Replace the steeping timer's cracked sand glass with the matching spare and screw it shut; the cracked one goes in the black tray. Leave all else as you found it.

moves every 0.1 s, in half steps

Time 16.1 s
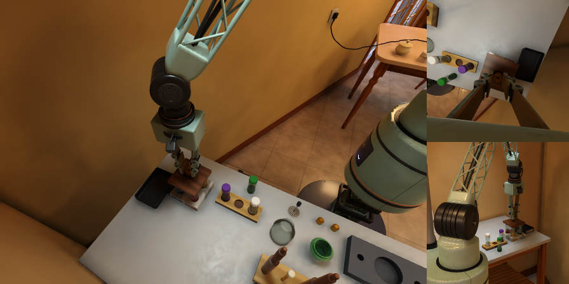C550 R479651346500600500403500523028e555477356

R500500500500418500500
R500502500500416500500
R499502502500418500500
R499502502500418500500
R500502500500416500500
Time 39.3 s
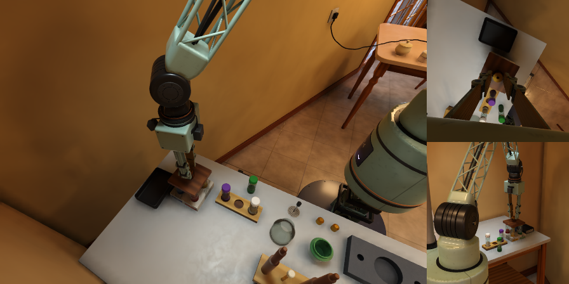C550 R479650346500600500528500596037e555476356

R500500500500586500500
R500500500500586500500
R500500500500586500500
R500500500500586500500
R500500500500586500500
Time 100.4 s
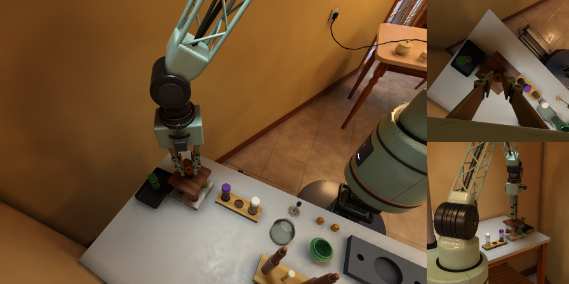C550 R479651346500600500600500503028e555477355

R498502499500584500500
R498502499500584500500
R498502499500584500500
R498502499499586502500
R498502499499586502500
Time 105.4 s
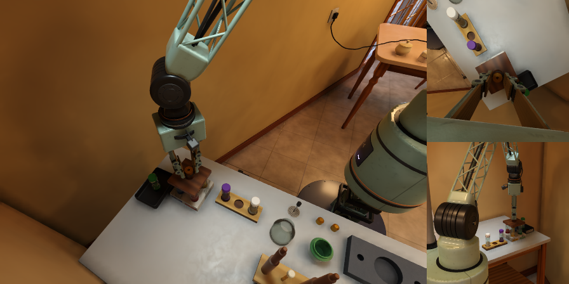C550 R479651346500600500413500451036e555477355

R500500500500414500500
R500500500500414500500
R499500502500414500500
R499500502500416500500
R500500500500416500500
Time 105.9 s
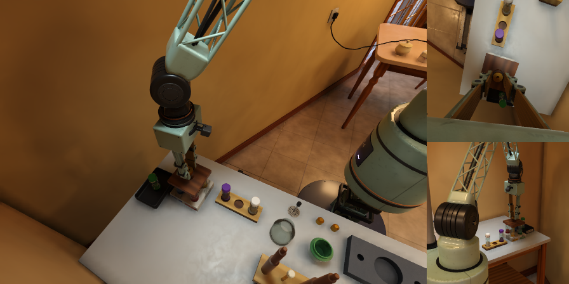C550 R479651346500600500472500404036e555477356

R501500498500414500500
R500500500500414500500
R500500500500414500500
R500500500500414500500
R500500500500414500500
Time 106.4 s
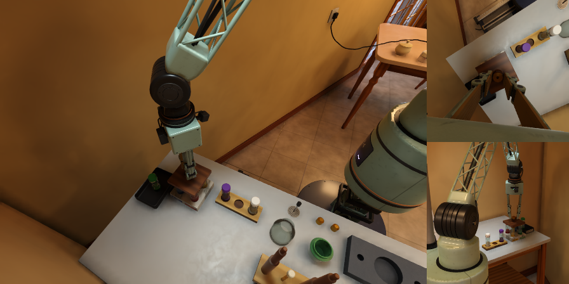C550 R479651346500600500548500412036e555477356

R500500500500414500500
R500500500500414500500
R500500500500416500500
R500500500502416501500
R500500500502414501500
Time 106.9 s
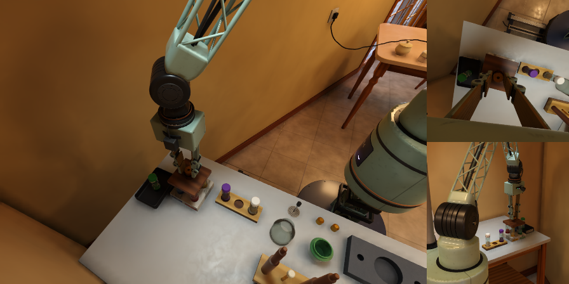C550 R479651346500600500596500471037e555477356

R500500500500414500500
R499500502500414500500
R500500500500414500500
R501500498500414500500
R500500500500414500500
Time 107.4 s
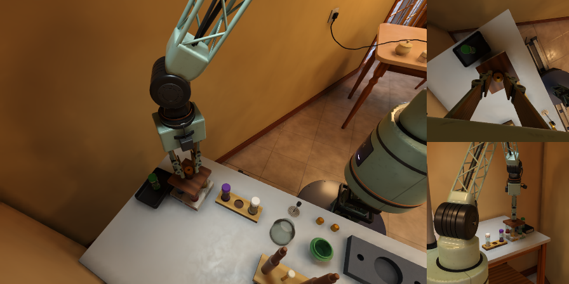C550 R479651346500600500588500548036e555477355

R500500500500416500500
R500500500500416500500
R500500500500414500500
R500500500500414500500
R500500500500414500500
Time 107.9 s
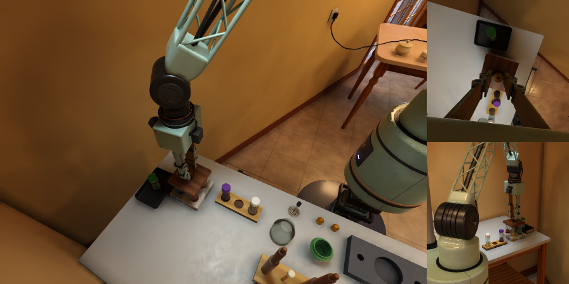C550 R479651346500600500529500596036e555477355

R500500500500436500500
R500500500500470500500
hold
R500500500500502500488
hold
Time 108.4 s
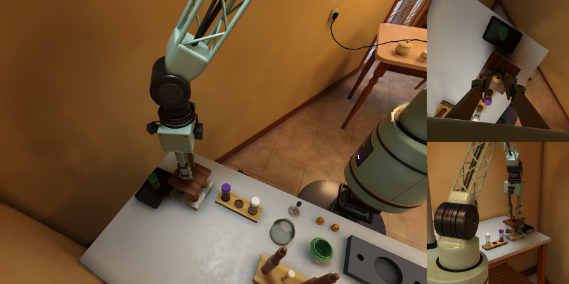C550 R479651346500600500508500600037e555477355

R500500500500500500500
hold
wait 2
R500500500500500500494
R500502500500510500500
R498504499500526500500
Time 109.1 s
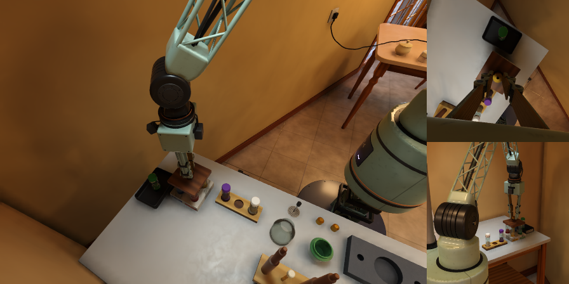C550 R479651346500600500509500600029e555477355

R498504499500548500500
R498504499500568500500
R501504498499582502500
R501504498499586502500
R501504498498584499500
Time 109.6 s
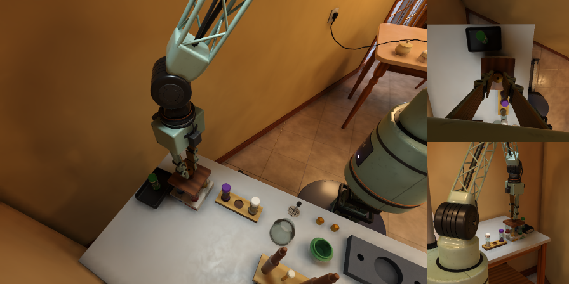C550 R478651346499600501559500581028e555476355

R499504497498584499500
R499504497498586499500
R499504497499586502500
R499504497499584502500
R499504497499584502500
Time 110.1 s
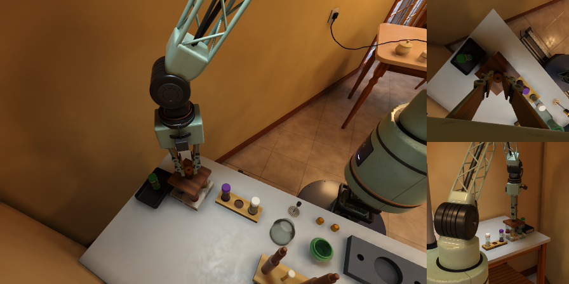C550 R479651347500600500598500517028e555477356

R498502496500586500500
R498502496498586499500
R498502496497584501500
R497504498499584502500
R497502498499586502500
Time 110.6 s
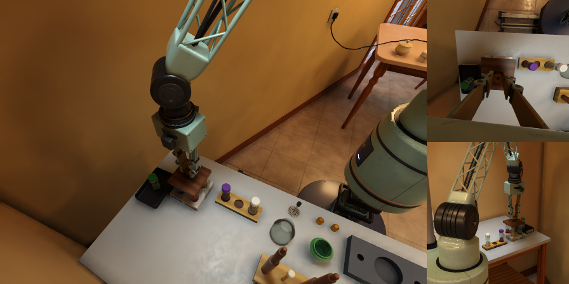C550 R479651346500600500579500438028e555477356

R495502497500586500500
R497502498499584502500
R497502498499584502500
R497502498499586502500
R497502498500586500500
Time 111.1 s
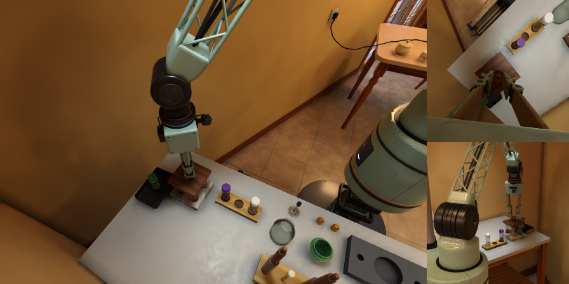C550 R479651346500600500514500401028e555477355

R496502500499584502500
R496502500499584502500
R496502500499586502500
R496502500500586500500
R496502500499584502500
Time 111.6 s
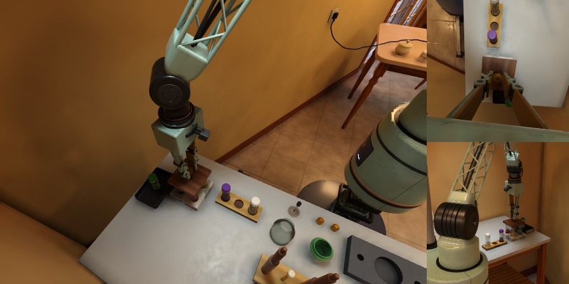C550 R479651346501600500441500419028e555477355

R497502501501584503500
R497502501502586501500
R497502501500586500500
R497502501499584502500
R497502501499584502500
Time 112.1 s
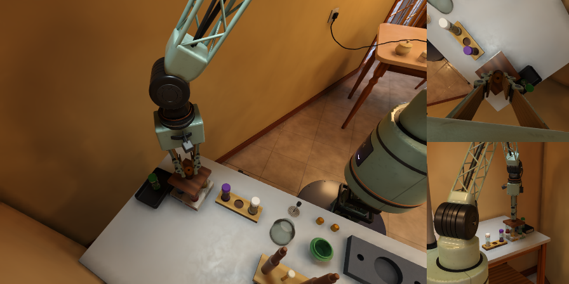C550 R479651346500600500402500482028e555477355

R497502501502586501500
R497502501500586500500
R499502502499584502500
R499500502499584502500
R499500502500584500500
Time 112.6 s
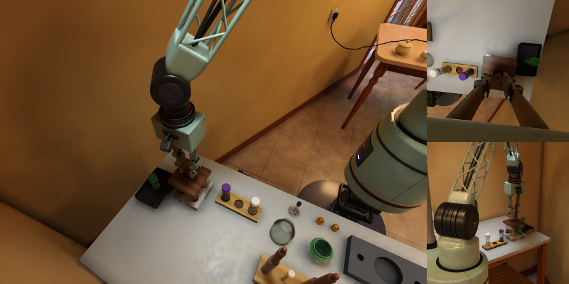C550 R479651346500600499417500555028e555477356

R499500502501584498500
R500500500500580500500
R500500500500564500500
R500500500500542500500
R500500500500520500500
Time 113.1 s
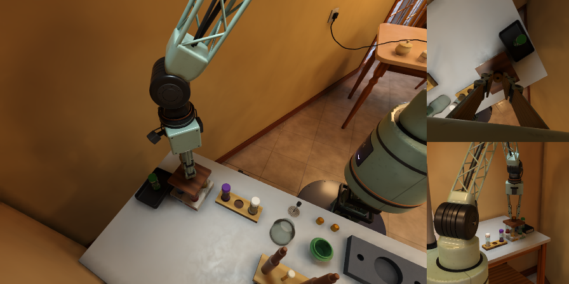C550 R479651346500600500464500593028e555477356

hold
R500498500500502500500
hold
hold
hold
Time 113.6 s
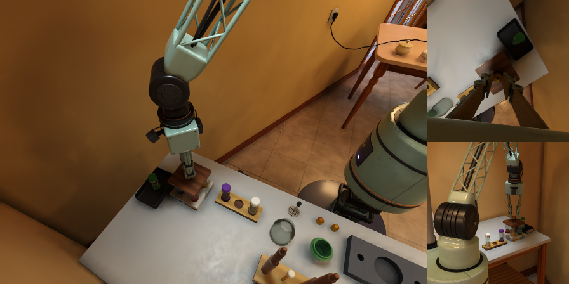C550 R479651346500600500467500595028e555477356

hold
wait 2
R500498500500500500510
R500498500500500500508
hold
hold
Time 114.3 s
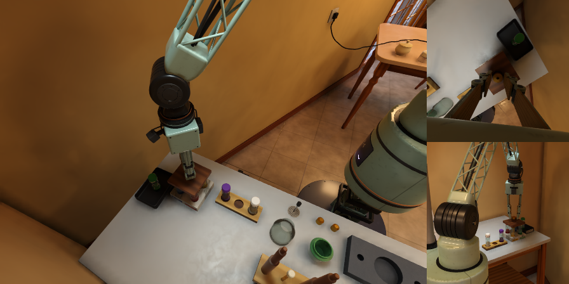C550 R479651346500600500467500595037e555477356

hold
R500500500
R500500500500488500500
R500500500500458500500
R500500500500430500500
R500500500500416500500
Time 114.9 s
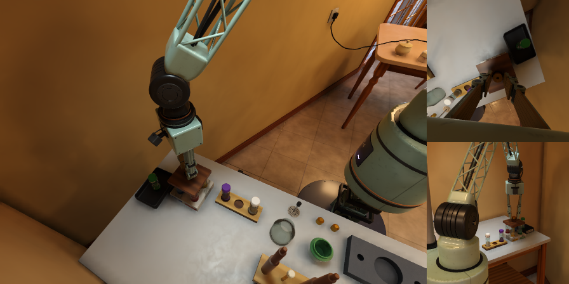C550 R478651346500600500443500582036e555477356

R500500500500414500500
R500500500500414500500
R500500500500414500500
R500500500500414500500
R500500500500414500500
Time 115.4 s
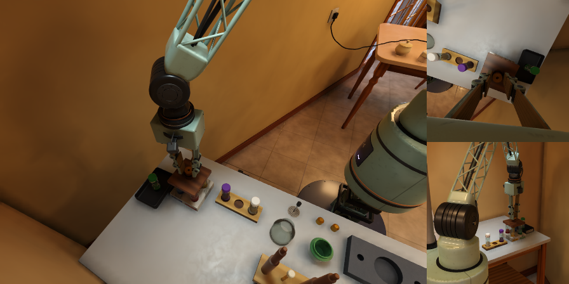C550 R478651346500600500403500526036e555477355

R500500500500414500500
R500500500500416500500
R500500500500416500500
R500500500500414500500
R500500500500414500500
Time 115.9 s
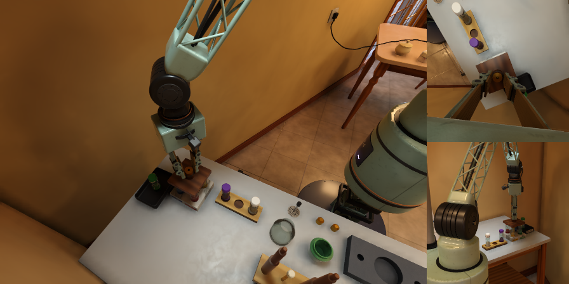C550 R478651346500600500417500444036e555477355

R500500500500414500500
R500500500500414500500
R500500500500414500500
R500500500500416500500
R500500500500416500500
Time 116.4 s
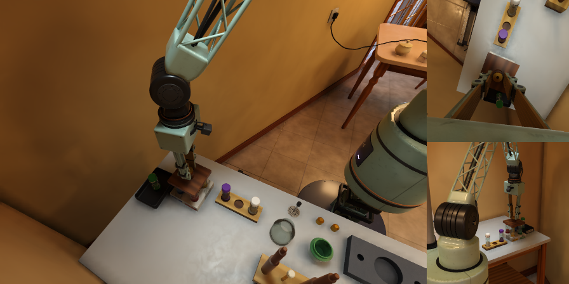C550 R479651346500600500481500402036e555477355

R500500500500414500500
R500500500500414500500
R500500500500414500500
R500500500500416500500
R500500500500416500500
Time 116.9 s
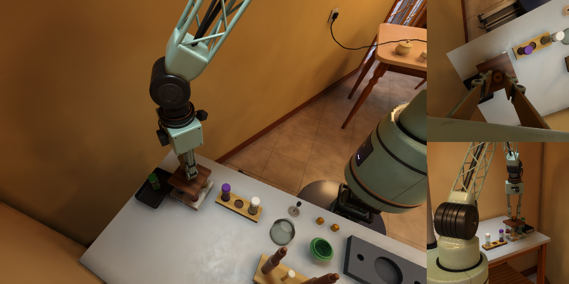C550 R479651346500600500549500413036e555477355

R500500500500414500500
R500500500500414500500
R500500500500414500500
R500500500500416500500
R500500500500416500500
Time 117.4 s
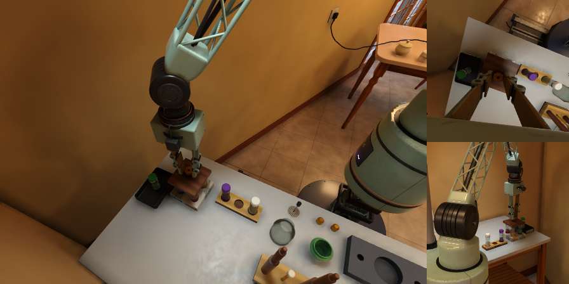C550 R479651346500600500598500480036e555477355

R500500500500414500500
R500500500500414500500
R500500500500414500500
R500500500500416500500
R500500500500416500500
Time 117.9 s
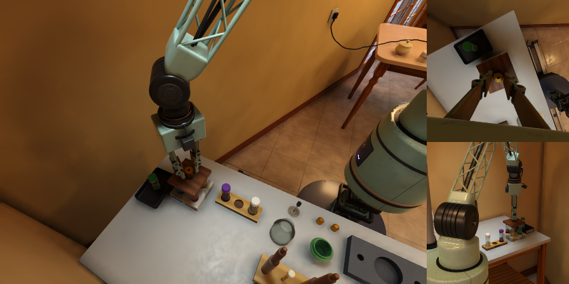C550 R479651346500600500584500555036e555477355

R500500500500414500500
R500500500500414500500
R500500500500414500500
R500500500500416500500
R500500500500440500500
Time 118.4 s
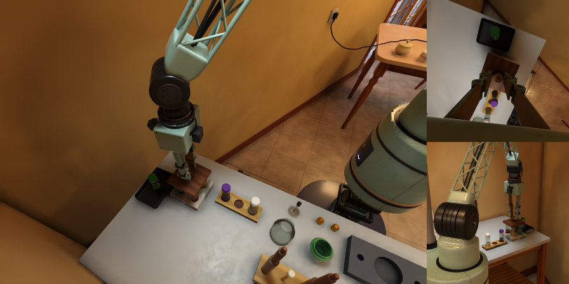C550 R478651346500600500521500598036e555477355

R500500500500474500500
hold
R500500500500500500488
hold
hold
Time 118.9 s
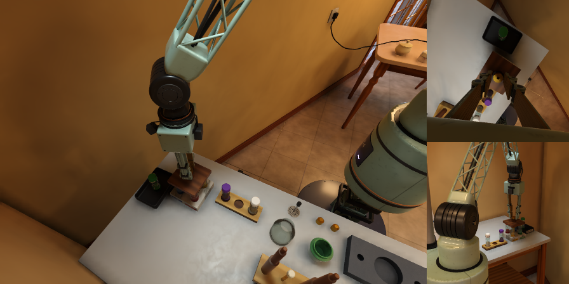C550 R478651346500600500509500600034e555477355

hold
hold
R500500500500512500500
R500502500500528500494
R500504500500552500500
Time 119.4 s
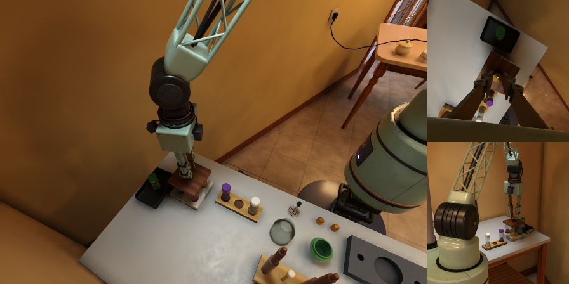C550 R479651346500600500518500598029e555477355

R501504498500570500500
R501504498499582502500
R501504498499584502500
R499502497500584500500
R498502499499584497500
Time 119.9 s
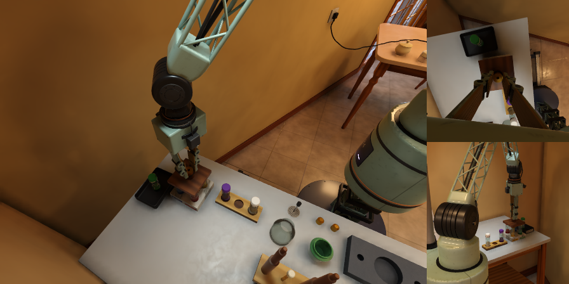C550 R479651346499600500572501569028e555477355

R498502499498584499500
R498502499499584502500
R499502497499586502500
R499502497500586500500
R498502499500584500500
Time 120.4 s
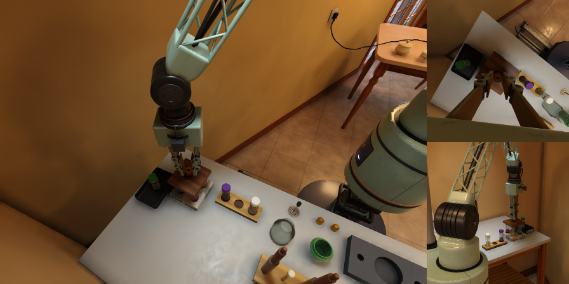C550 R479651346500600500600500499028e555477355

R498502499500584500500
R498502499499584502500
R498502499499584502500
R498502499499584502500
R497502498500586500500
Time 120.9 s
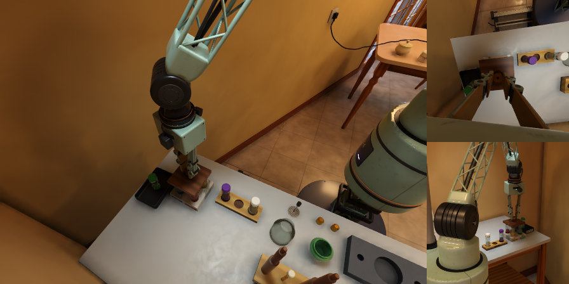C550 R479651346500600500567500426028e555477355

R497502498500586500500
R497500498500584500500
R498500499499584502500
R498500499499584502500
R498500499499584502500
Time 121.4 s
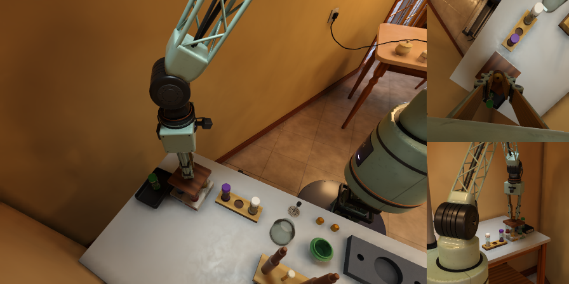C550 R479651346500600500496500400028e555477355

R498500499499584502500
R498500499499586502500
R498500499500584500500
R498500499500584500500
R498500499500584500500
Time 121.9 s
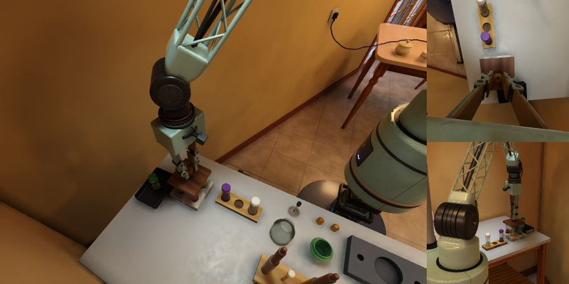C550 R479651346500600500428501431028e555477355

R498500499499584502500
R497500501499584502500
R497500501499584502500
R498500499500584500500
R498500499500584500500
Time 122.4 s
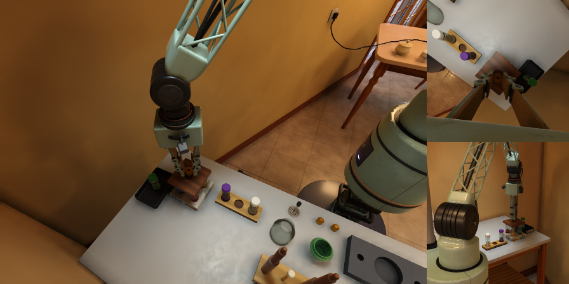C550 R479651346500600500400500500028e555477355

R498500499499584502500
R498500499499584502500
R498500499499584502500
R498500499500584500500
R498500499500584500500
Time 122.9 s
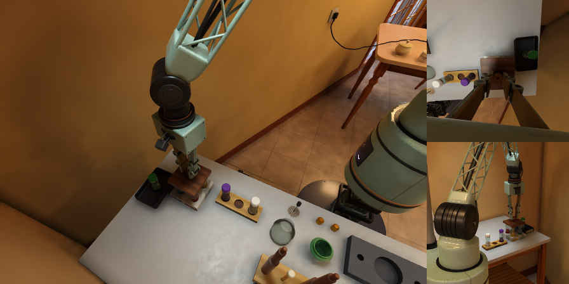C550 R479651346500600500423500564028e555477355

R498500499500576500500
R498498499499560502500
R500498500499542502500
hold
R498498499500506500500
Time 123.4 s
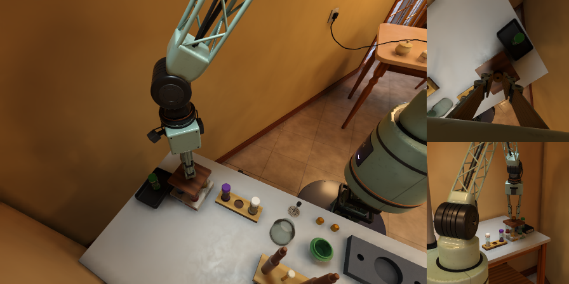C550 R479651346500600500468500595028e555477355

hold
hold
R498498499500500500510
R498498499500500500508
hold
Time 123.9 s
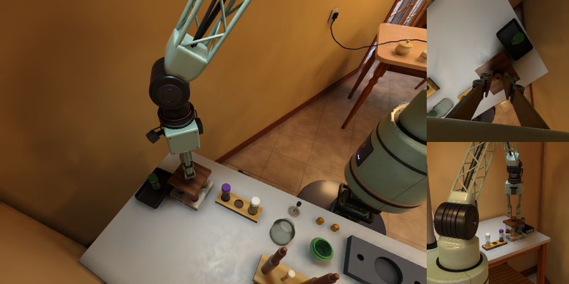C550 R478651346500600500468500595033e555477355

R502500501
R502500501500486500500
R502500501500454500500
R500500500500428500500
R500500500500418500500
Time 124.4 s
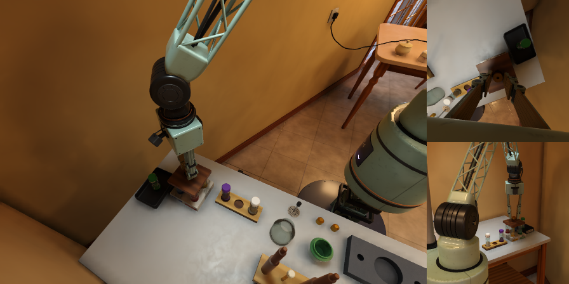C550 R479651346500600500443500582036e555477355

R500500500500416500500
R500500500500416500500
R500500500500416500500
R500500500500416500500
R500500500500416500500
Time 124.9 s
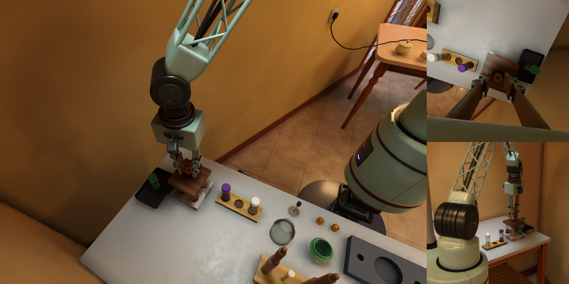C550 R479651346500600500402500519036e555477355

R500500500500416500500
R500500500500416500500
R500500500500416500500
R500500500500416500500
R500500500500416500500
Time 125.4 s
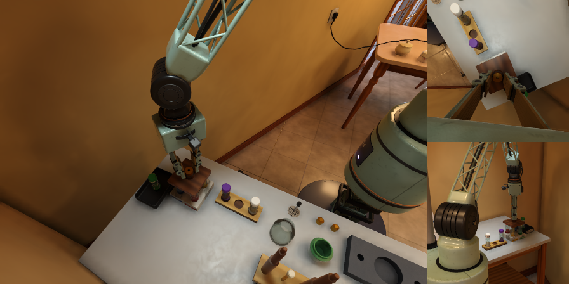C550 R479651346500600500412500452036e555477355

R500500500500416500500
R498500499500416500500
R500500500500416500500
R500500500500416500500
R500500500500416500500
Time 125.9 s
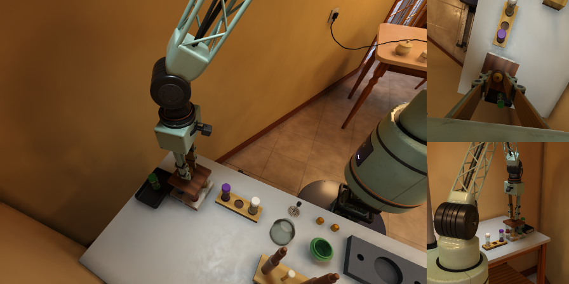C550 R479651346500600500477500403036e555477356

R500500500500416500500
R500500500500416500500
R500500500500416500500
R500500500500416500500
R500500500500416500500
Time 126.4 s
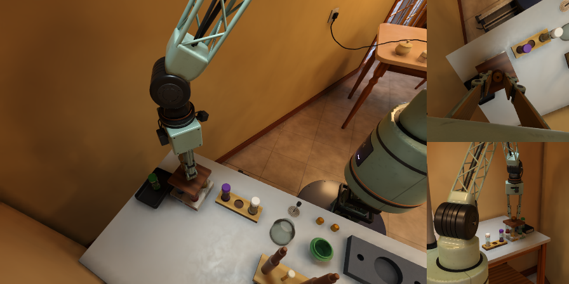C550 R479651346500600500551500414036e555477356

R500500500500416500500
R500500500502416501500
R500500500502416501500
R500500500500416500500
R499500502500416500500
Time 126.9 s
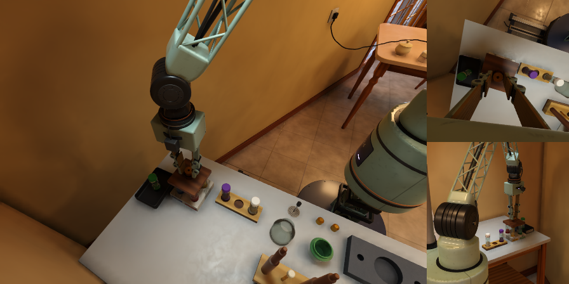C550 R479651346500600500597500474036e555477355

R500500500500416500500
R500500500500416500500
R500500500500416500500
R500500500500416500500
R500500500500416500500
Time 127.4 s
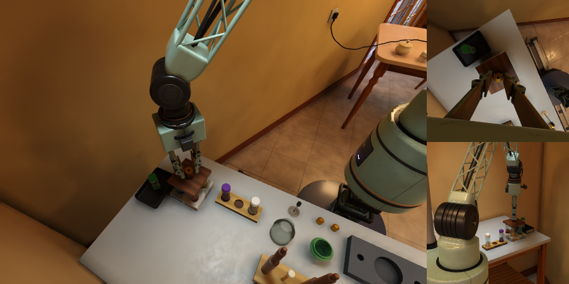C550 R479651346500600500587500549036e555477355

R500500500500416500500
R500500500500416500500
R500500500500416500500
R500500500500418500500
R500500500500436500500
